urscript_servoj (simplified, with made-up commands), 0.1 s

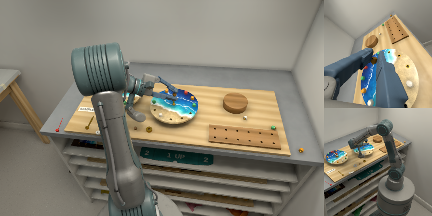R joints -24 16 121 -67 77 11, 491 -41 151, 24 -88 -42, -65 18 -74, 14. Torso joints 49. Base. Camera -201 -171 789, 68 19 -71, 21 -98 -5
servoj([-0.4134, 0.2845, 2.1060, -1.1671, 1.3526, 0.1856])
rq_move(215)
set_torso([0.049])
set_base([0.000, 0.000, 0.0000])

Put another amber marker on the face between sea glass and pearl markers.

servoj([-0.5360, 0.3418, 2.1839, -1.3030, 1.4455, -0.0295])
rq_move(226)
